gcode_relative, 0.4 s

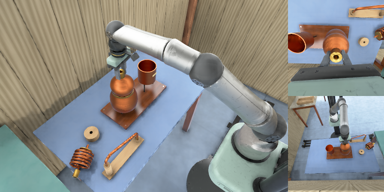R 660 144 1017, 0 0 -100, -12 99 0, 35. Camera 178 600 1672, 38 -50 -78, -79 -61 1

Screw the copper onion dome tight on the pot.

G91 G1 X0.0 Y0.0 Z0.0 A0.0 B0.0 C-0.2 S49.9
